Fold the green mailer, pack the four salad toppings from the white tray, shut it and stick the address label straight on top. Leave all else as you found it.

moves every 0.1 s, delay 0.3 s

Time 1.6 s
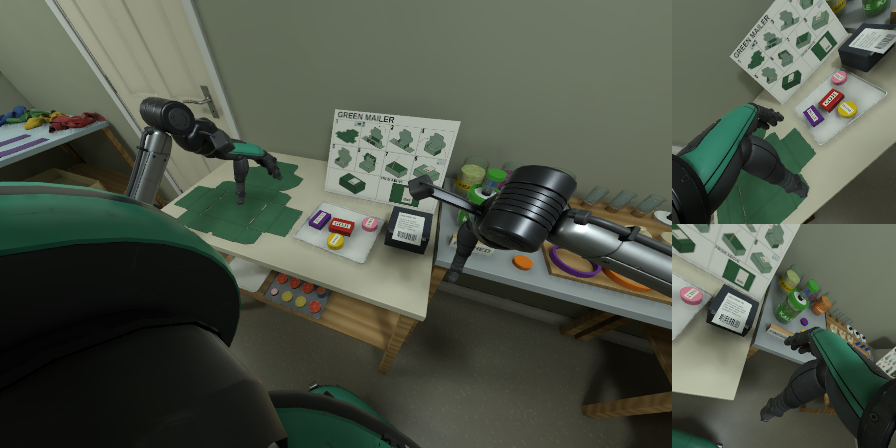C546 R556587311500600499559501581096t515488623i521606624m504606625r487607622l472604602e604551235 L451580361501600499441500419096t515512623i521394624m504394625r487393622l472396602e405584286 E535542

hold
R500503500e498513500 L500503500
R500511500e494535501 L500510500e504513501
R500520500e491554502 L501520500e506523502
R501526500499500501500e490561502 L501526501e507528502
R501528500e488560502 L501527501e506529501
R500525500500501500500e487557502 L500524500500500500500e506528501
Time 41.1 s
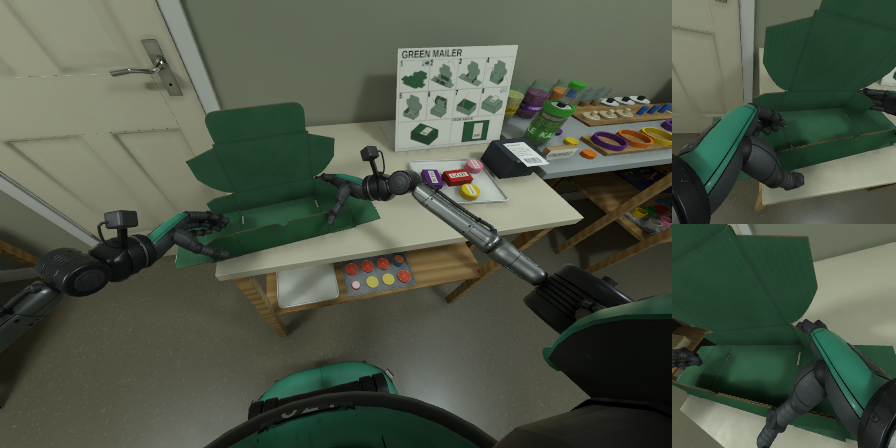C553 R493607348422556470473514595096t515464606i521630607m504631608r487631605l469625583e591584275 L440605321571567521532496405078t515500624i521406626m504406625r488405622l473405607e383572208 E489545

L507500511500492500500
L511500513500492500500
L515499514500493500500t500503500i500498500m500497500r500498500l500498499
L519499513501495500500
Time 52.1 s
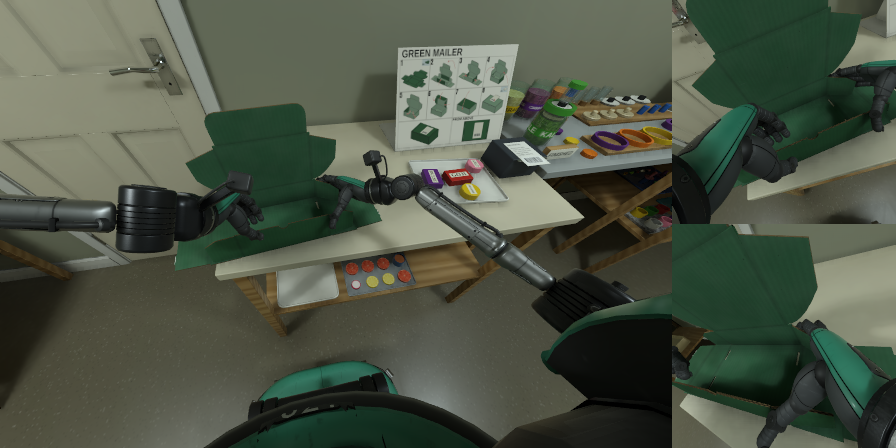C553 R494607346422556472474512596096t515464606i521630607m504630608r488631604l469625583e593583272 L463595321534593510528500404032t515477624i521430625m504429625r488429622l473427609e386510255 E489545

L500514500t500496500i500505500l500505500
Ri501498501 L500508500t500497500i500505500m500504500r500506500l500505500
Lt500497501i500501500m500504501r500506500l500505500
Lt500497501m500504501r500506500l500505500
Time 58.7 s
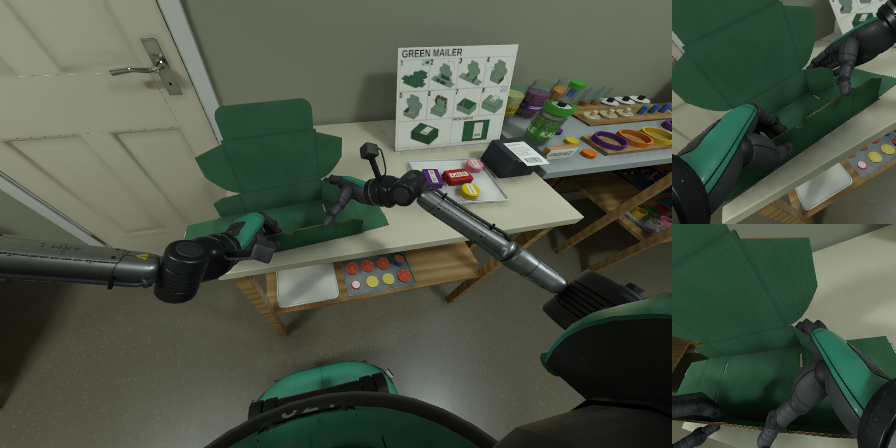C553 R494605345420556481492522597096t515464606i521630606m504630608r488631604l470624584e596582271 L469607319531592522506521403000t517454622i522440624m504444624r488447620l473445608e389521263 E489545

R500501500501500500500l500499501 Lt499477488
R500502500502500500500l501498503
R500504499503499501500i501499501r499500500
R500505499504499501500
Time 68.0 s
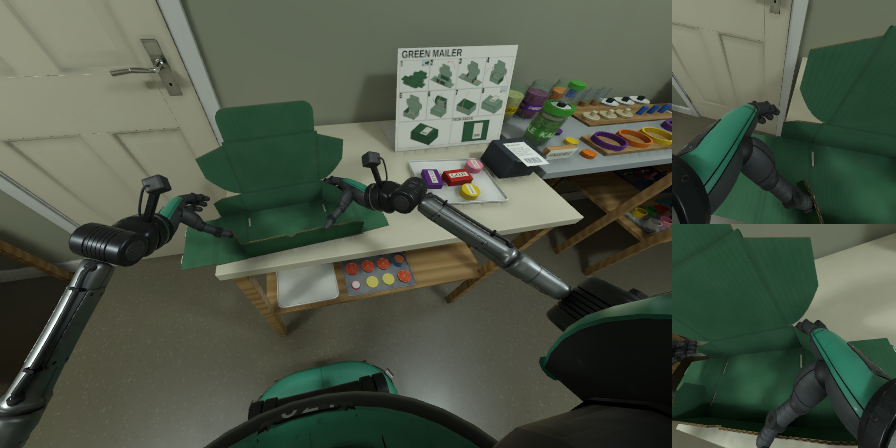C553 R495606345419556484492516598096t516463606i521630607m504630608r488630605l470623585e597583269 L432606335554574540564495423096t519526615i521382617m504382618r487381615l473387596e405594217 E489545

Rl499501498 Lt499501500
L500500501499500499500t498500500
Lt497500500
Rl500502497 L501501501500501500500
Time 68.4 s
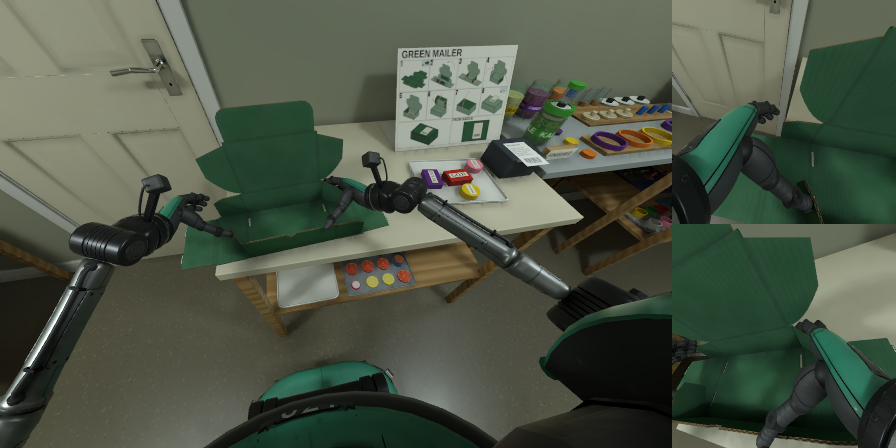C553 R495606345419556484492516598096t516463606i521630607m504630608r488630605l470624585e597583269 L432606335554574540564495424096t518526615i521382617m504382618r487381615l473387596e405594217 E489545

L502501502500504499500t499499501i500504502m500502502r500503502l499502502
L503500502500508498500t500495503i500505503m500505503r500505503
Rl499502497 L504500502501511498500t501493504i500506503m500506503r500506504l499504503
Rl499502496 L504500500502513498500t501494503i500505503m500506503r500506503l500504503
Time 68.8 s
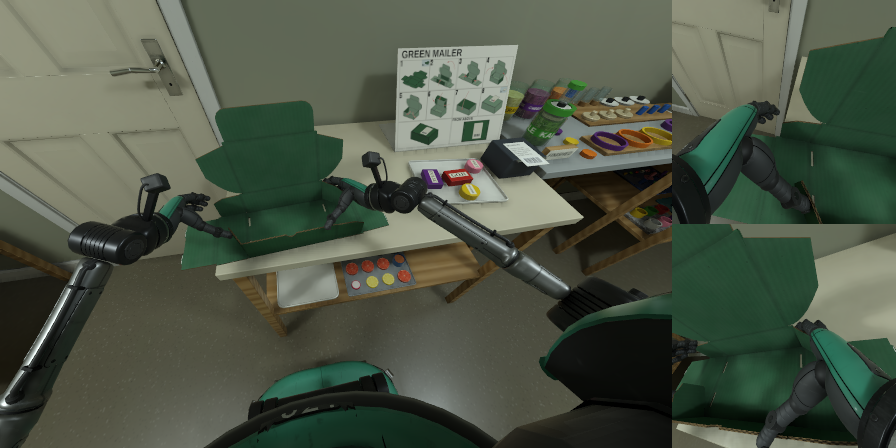C553 R495606345419556484492516598096t516463606i521630607m504630608r488630605l470624585e597583269 L432606335555574539563494423096t515526615i521382617m504382618r487381615l473387596e404594217 E489545

Rl499502496 L505500497502515497500t501494504i500504503m500505503r500505503l500505503
Rl499502496 L504500491502516496500t500491505i500503502m500504503r500505503l500505503
Rl499503495 L503500487502515497500t501491504i500506503m500504503r500505502l500505503
Rl499503495 L502500486502513498500t501492503i500502501m500505502r500506501l500502502
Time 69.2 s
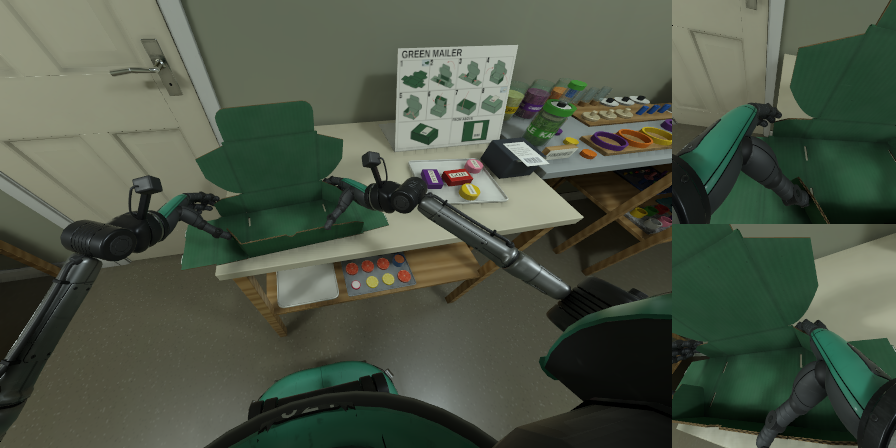C553 R495606345419556484492516598096t516463606i521630607m504630608r488630605l470624584e597583269 L434605335563571530548494413096t515520619i521389621m504388622r487388619l472392600e400591218 E489545

Rl499503494 L503500487502512498500t501500500m500507501r500505500l500502502
L504500491501510499500r500506500l500505503
Rl499503495 L504500495500508499500t500498500i500504501m500501500r500503500l500502501
Ri500499500l500500499 L503500497499507500500t500482504i500511504m500503501
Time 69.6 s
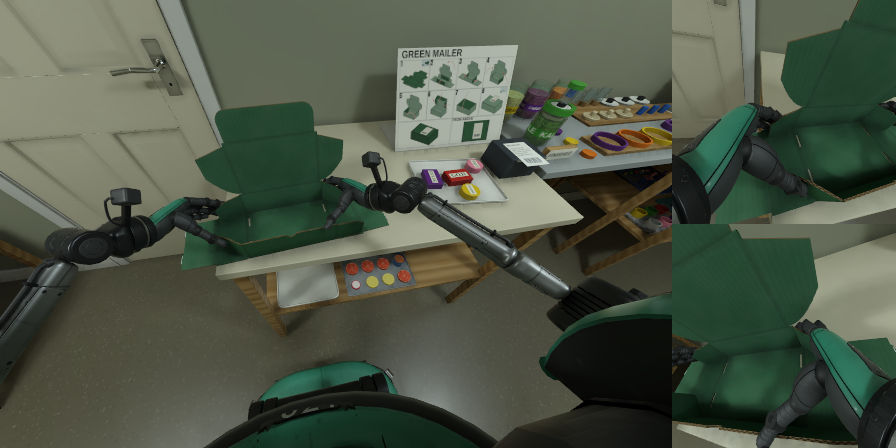C553 R495606345419556484491516598096t516463606i521629607m504630608r488630605l469626582e597583269 L436605329571568518529496404096t515511623i521391623m504394625r487395621l472397603e394586215 E489545

Rl500499501 L503500498499506500500t500483504
Rl500499502 L502500499499504500500t500490503i500509503m500505500r500501500l500499500
Ri500501500 L502501499500503500500t499500500r500505500l500503501
Rl500501498 L501501500t500502500
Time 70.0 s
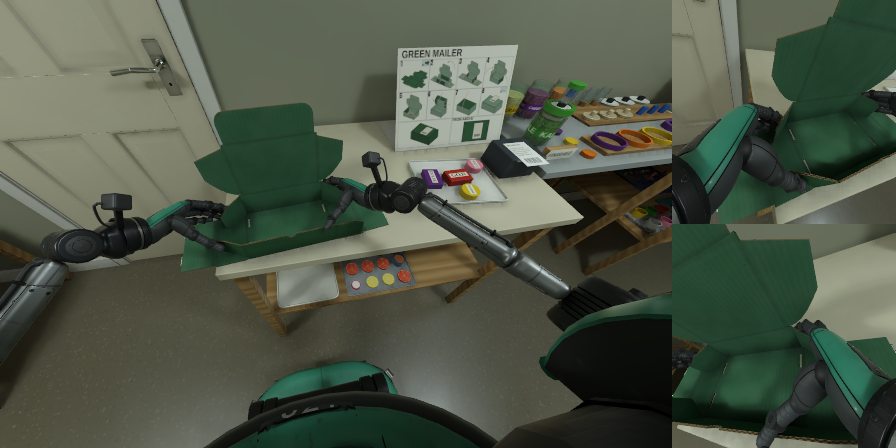C553 R495606345419556484491516598096t516463606i521629607m504630608r488630605l469626582e597583269 L437604327573567510517496402092t515503625i520395624m504398626r487399621l472401605e392584214 E489545

R500506501 Lt499500500m500501500
Lt500497500i501505501m500502500r500502500
Rr500501500l500500501 Lt500496500
Rl500499502 Lt500495500i501506501m500502500
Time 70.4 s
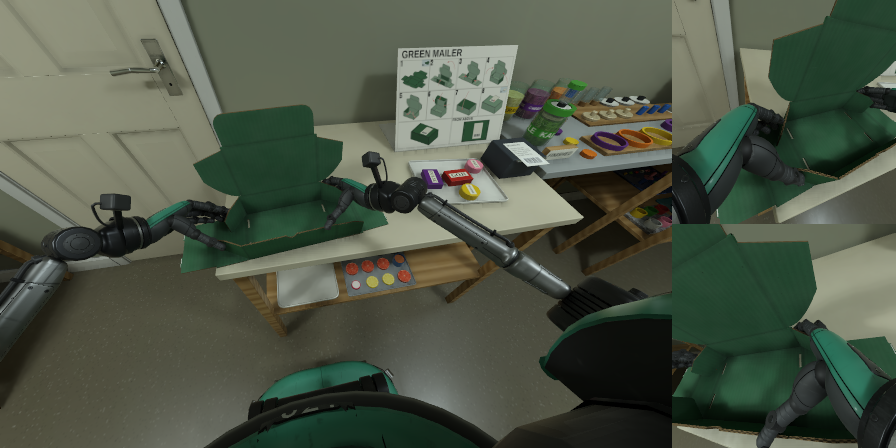C553 R495606345419556483491516598096t516463606i521629607m504630608r488630605l469625583e597583269 L438605326574567508514496401084t515500626i520399626m504402626r487403621l472404606e392584215 E489545

Rl500500501 Lt500494500i500507501m500502500r500501500l500501501
Rr499500500 Lt500493500i500508501m500503500r500502500
Lt501493500i500508501m500503500l500502501
Rr500499500 Lt501493500i501509501m500504500r500503500l500503501
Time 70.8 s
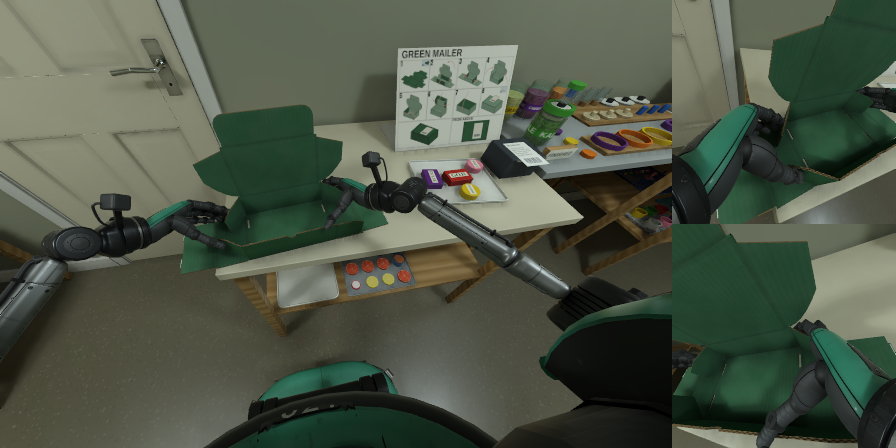C553 R495606345419556483491516598096t516463606i521630607m504630608r488631604l469625584e597583269 L438605326574567508514496401078t515496626i520401626m504404626r488405621l472404606e392584215 E489545

Rl500501499 Lt501493500i501509501m500504500
Lt500494499r500503500l500502501
Lt500494499i500508500m500503500r500503500l500502501
Lt500495499i500508500m500503500r500504500l500503501
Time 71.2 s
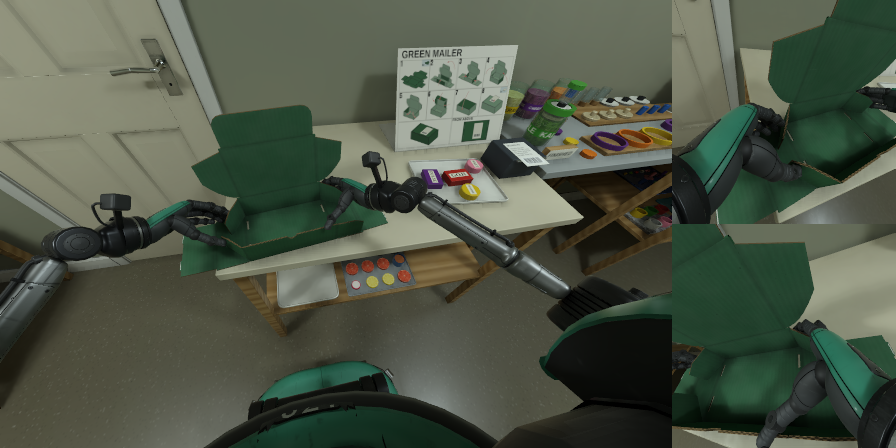C553 R495606345419556483491516598096t516463606i521630607m504630608r487631604l469625584e597583269 L438605326574567508514496401065t516488626i520407626m504408626r488408621l473407608e392584215 E489545

Li501509499m500506499r500506500l500506501
Lt500502499i501507499m500506499r500509500l500508501
Lt500501499i501508499m500506500r500509500l500508500
Lm500505500r500507500l500507500
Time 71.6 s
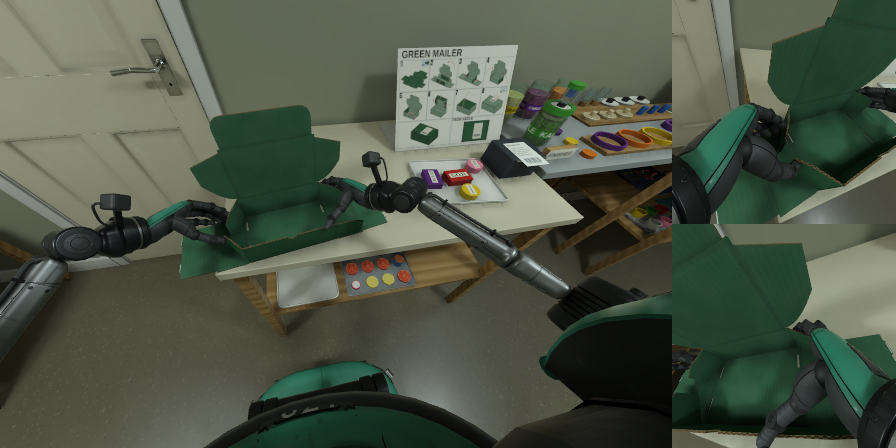C553 R495606345419556483491516598096t516463606i521630607m504630608r488630604l469625583e597583269 L438605326574567508514496401057t515483625i520411626m504412626r488412621l473410609e392584215 E489545

Lt500500499i501505500
L502500502500499500500r500503500l500503500
L503499504500497500500i501505500
Rt487508505 L506499507500495500500t500502500i501502500m500499500r500499501l500499500
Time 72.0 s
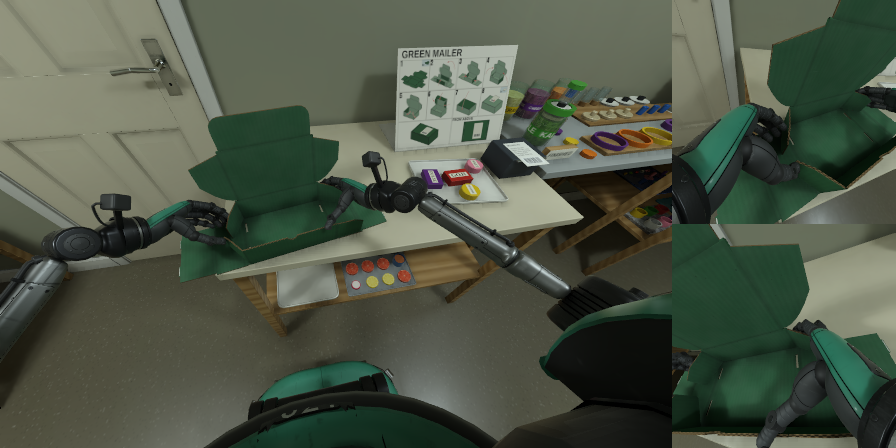C553 R495606345419556483491516598096t516463606i521630607m504630608r488631604l469625583e597582270 L438605326574567508514496401053t515485624i520415625m504419625r488422621l473420609e392584215 E489545

L509499511500493499500t500508501i501495501m500493501r500491501l500493500
L513500512500492499500t501513501i501489501m500488501r500484500l499485498
L517501512500492500500t501505500i500499500m500497500r500496500l500492499
L520500512t501503500i500499499m500498500r500497499l500496500
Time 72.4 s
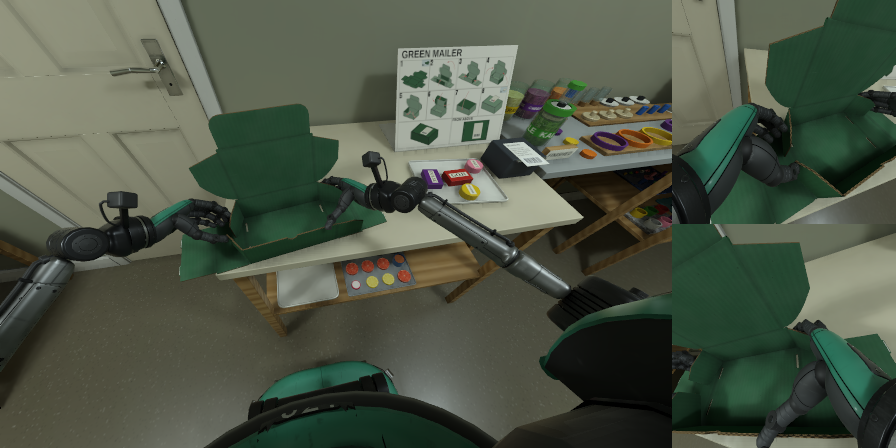C553 R495606345419556483491516598096t516463606i521630607m504630608r488631604l469625583e597582270 L439604328573567512520496402052t514486624i521418625m504419625r488422622l473421609e392584216 E489545

L522500510500498500500t502504500i500496499m500498500r500497500l500498500
L521500508t502511500i501488499m500490500r500489500l500493498
L519500506501500500500i501489500m500499500r500497500l500497499
Ri500498501 L516500505t503507499i501491499m500496499r500496500l500496498
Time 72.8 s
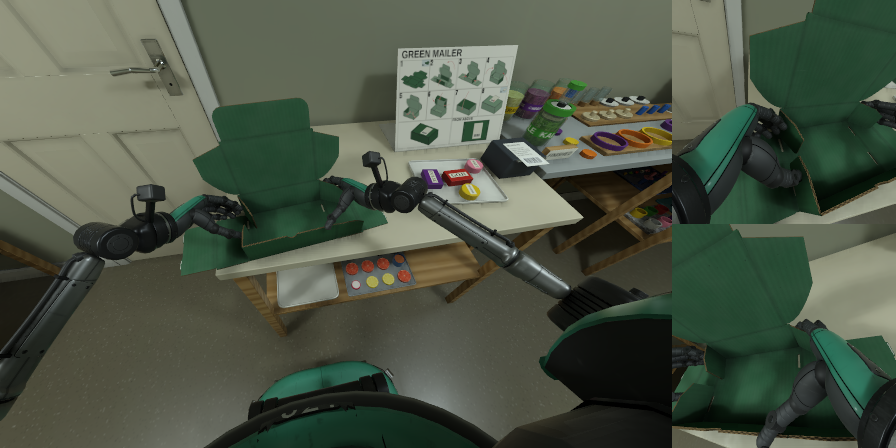C553 R495606345419556484491516598096t516464606i521631606m504630608r488631604l469625583e597583270 L446605333572567518528495404067t513495624i520413625m504412626r488413622l473409609e397589219 E489545

L513500505t503509499i501489499m500492500r500493500l499494497
L509500504t502510498i501490498m500490500r500491500l499493497
Ri500497502 Lm500490500
L497500500t501505498i500499500m500493499
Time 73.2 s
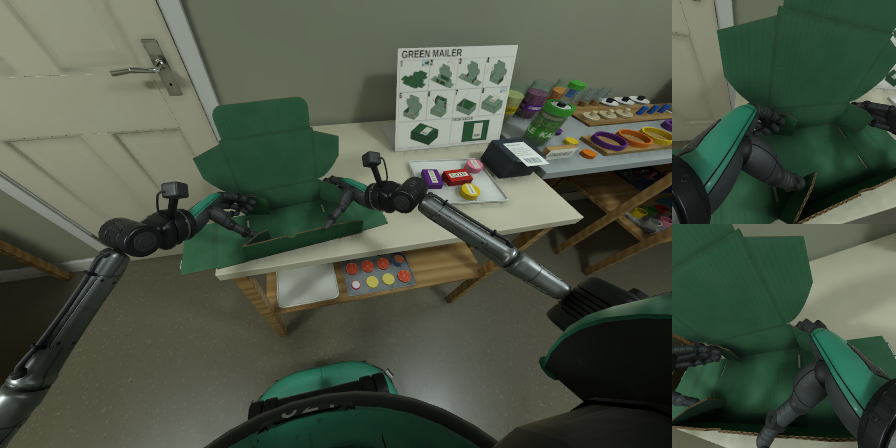C553 R495606345419556484491516598096t516464606i521631606m504630608r488631604l469625583e597583269 L454605335572567519528496404089t515506624i521399625m504405625r488404622l473405607e401592223 E489545

Ri500496503 L491499498t501505498i500499500
L481499496t499491502i499505501m500501499r500499500
Ri500495504 L473499494t499477505i499512503m500506500
Rt488508504 L469498493t499464504i499517503m500510500
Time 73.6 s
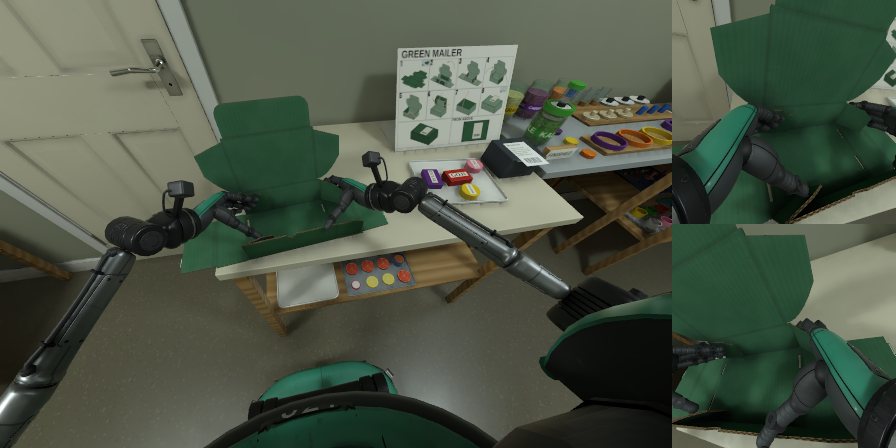C553 R495606345419556484492516598096t516464606i521632605m504630608r488631604l469625583e597583269 L454604335572567519529496404096t517513623i521395625m504399626r488398622l472399604e402592223 E489545

L470498493t500470503i500511502m500507501
L476499495t499516497i501487497m500494500
L483499496
L491499498
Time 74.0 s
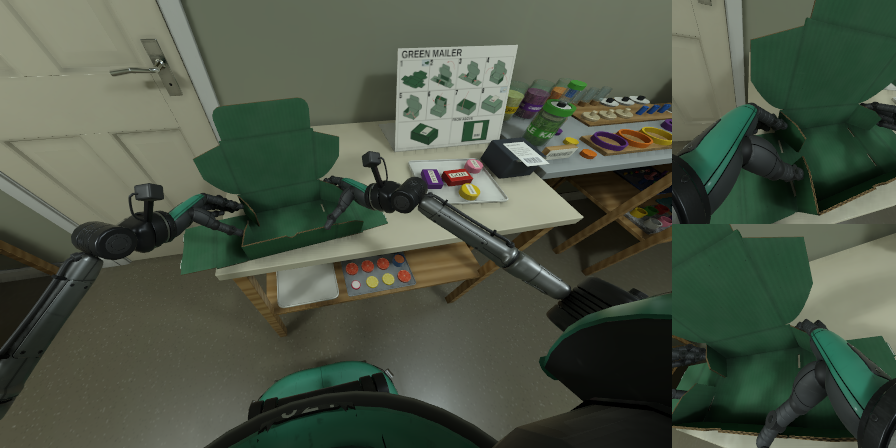C553 R495606345419556484492516598096t516463606i521629607m504630608r488631604l469625583e597583269 L442603332572567519528496404055t516482627i520416629m504407626r488397622l472399604e395587217 E489545

L497500500
Ri501497502
Rt488508505
hold
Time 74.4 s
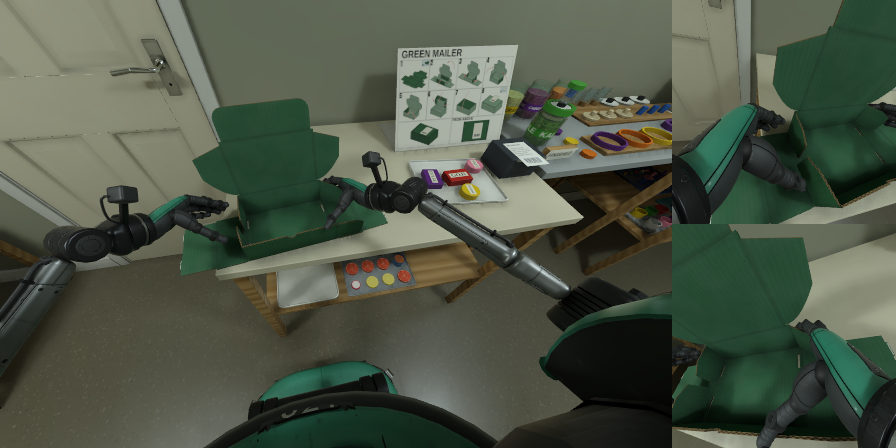C553 R495606345419556484492516598096t516463606i521629607m504630608r488631604l469625583e597583269 L437603330572567519528496404093t515507624i521400626m504398626r488397622l472399604e393585215 E489545

Ri500498502 L499500500501500501500
L497499498502501503500t500498500i500497499m500501500l500501501
L493498495503503507500t500495501i500501500m500505500r500504500l500503501
Ri500498501 L490497493505505510500t500494501i500502500l500503502
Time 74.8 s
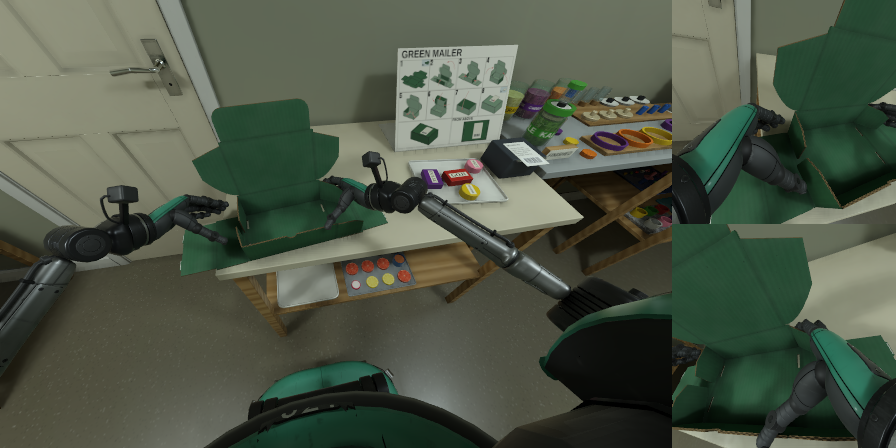C553 R495606345419556484492516598096t516463606i521629607m504630608r488631604l469625583e597583269 L437603330572567519528496404094t515509624i521400626m504398625r488397622l472399604e393585215 E489545

L488495490507507514500t500495500i500506499m500505500r500504500
L486494489509508516500t500495500i500504499m500505500r500505500
L485494487509509518500i500504498m500505500l500502501
L485494487509509518500t500496500i500500499m500506500r500505500l501507503
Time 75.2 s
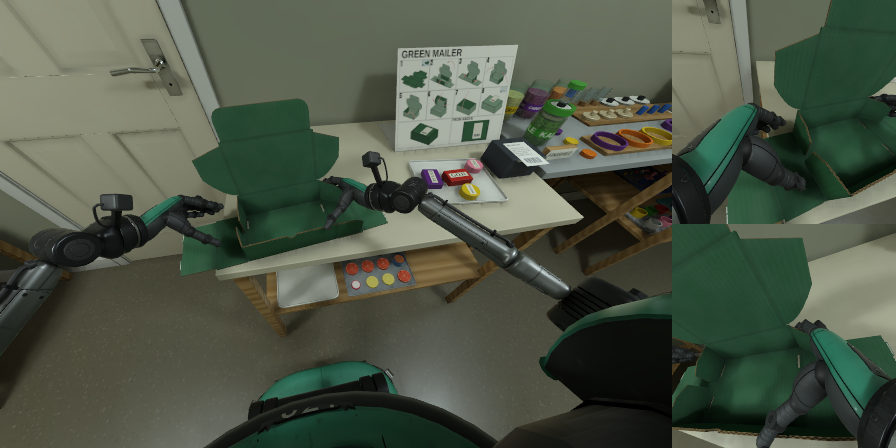C553 R495606345419556484492516598096t516463606i521629608m504630608r488631604l469625583e597583269 L434602328565573520523506403085t515504625i521405627m504402625r488401622l472402606e391583213 E489545

L485494487509509518500t500496500i500502500m500505500r500509500l501508503
L485495487510509518500t500496500i500505500m500506500r500505500l500509502
Ri500499501 L485495487510509518500t500492500i500511500m500505500r500508500l500507501
L486494487509509517500t500490500i500510500m500506500l500505500
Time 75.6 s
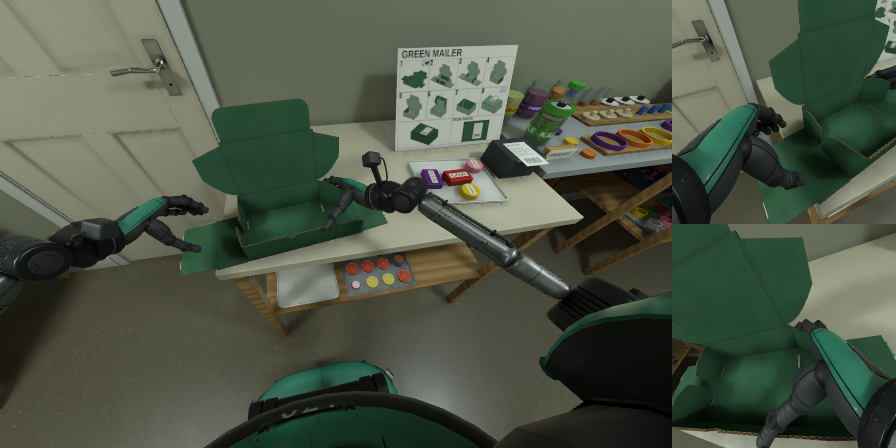C553 R495606345419556484492516598096t516463606i521629607m504630608r488631604l469625583e597583269 L426599322544586525505525403074t515498625i521408626m504410625r488408622l473408608e384573205 E489545

L486495488509509516500t500490500i500505500m500505500r500510500l500505500e500489481
L486497488509509515500t500491500i500505500m500506500r500505500l500505500
L486501488509510512500t500492500i500505500m500506500r500505500l500505500
L486504489509511508500t500497500i500506500m500506500r500506500l500505500
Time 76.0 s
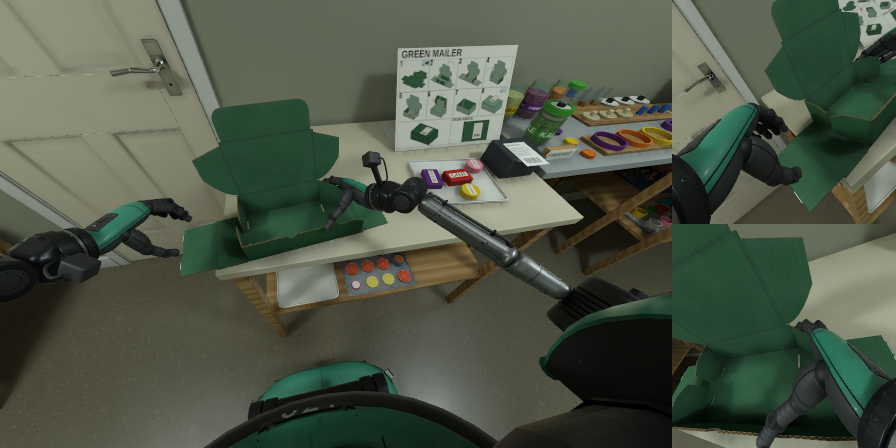C553 R495606345419556484491516598096t516463606i521630607m504630608r488631604l469625583e597583269 L419597316526591534485538409055t515488625i521419626m504417625r488417622l473417609e383566197 E489545

L485509490509512503500t500497500i500506500m500510500r500507500l500505500
Ri499498501 L485513491509513499500t500496500i500507500m500506500r500506500l500506500
L486515492509514496500t500490500i500506500m500505500r500506500
L488514493509515495500t500495500i500506500m500506500r500506500l500505500
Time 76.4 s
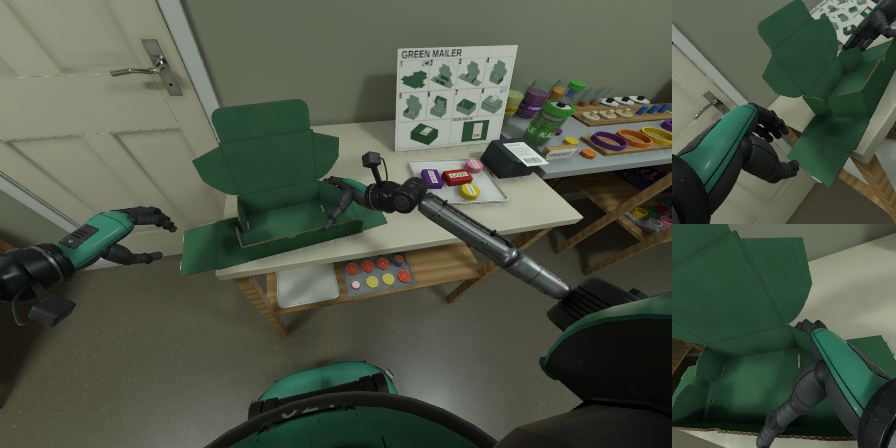C553 R495606345419556484491516598096t516463606i521630607m504630608r488631604l469625583e597583269 L413598312520589542468546417043t515482625i521425626m504423625r488423622l473422609e384564191 E489545

L490515493508515495500t500495500i500506500r500506500l499505500
Rt488508505i500499501 L491518493507514496500t500495500i500506500m500506500r500506500l499505500
L492523495506511497500t500495500i500505500m500506500r500506500l500505500
L493528496505508497500i500502500m500502500l500505500
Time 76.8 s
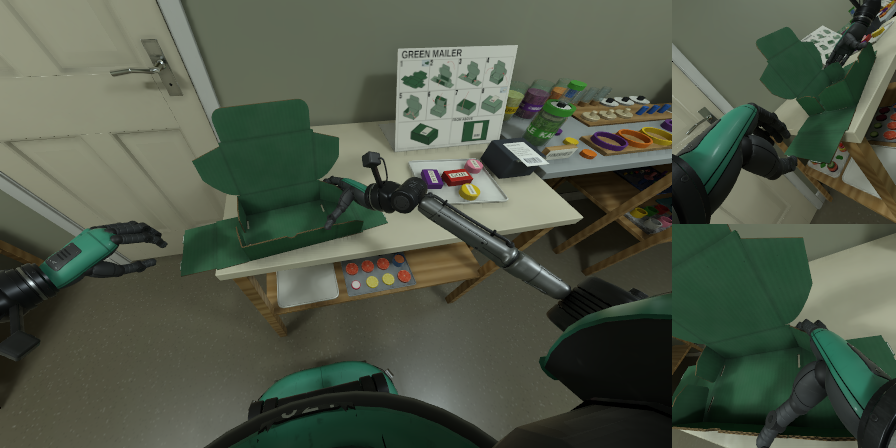C553 R495606345419556484491516598096t516463606i521629607m504630608r488631604l469625583e597583269 L408604308536580548455560434026t515474625i521433626m504433626r488432622l473430609e393577190 E489545

L498531499502505498500t501490497i500507498m500503499e506511511
L503531501t500498500i500501500m500501500e505508509
L504522502500501501500e504506505
L502510501t499503501
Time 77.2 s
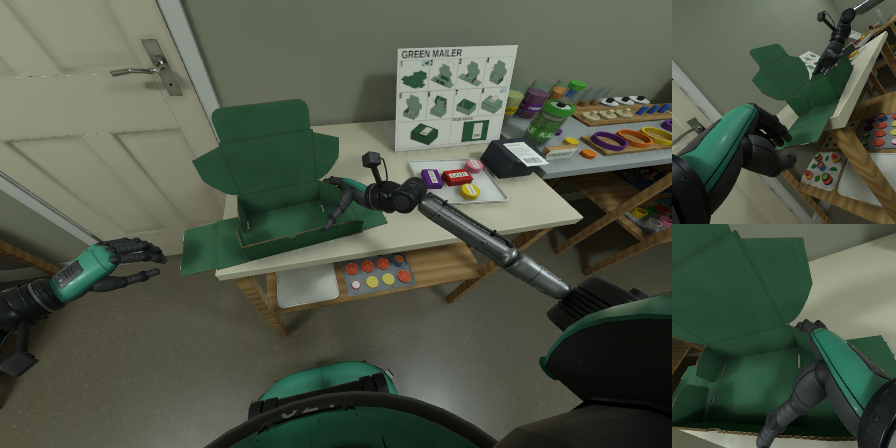C553 R495606345419556484491516598096t516463606i521630607m504630608r488631604l469625583e597583269 L406613306545574550450567445017t515470625i521438626m504437626r488438622l472435609e397583194 E489545

Ri501498501 Li500499500
hold
hold
Ri500499501 L505503502
